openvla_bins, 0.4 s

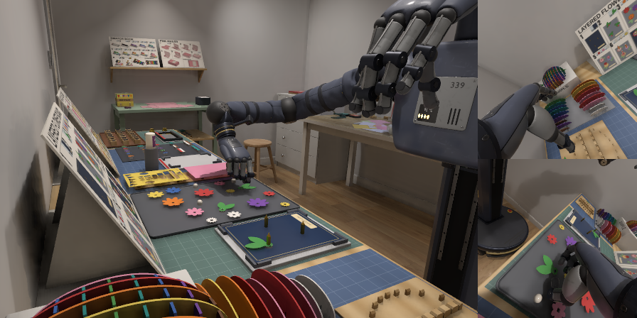R 3 70 972, -2 96 26, 54 23 -81, 16, tips 17 25 106, 17 69 107, 7 43 74, -10 40 66, -22 39 60. L 178 -65 365, -2 96 26, 88 -11 46, 96, tips 15 12 123, 21 -106 124, 4 -106 125, -13 -107 122, -28 -104 102. Base. Camera 345, 2 -96 -26

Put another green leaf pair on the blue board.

130 130 126 128 128 128 42 128 128 128 128 128 128 128 128 128 128 128 128 128 128 128 128 128 128 128 128 128 255 128 128 128 128 128 128 128 128 128 128 128 128 128 128 128 128 128 128
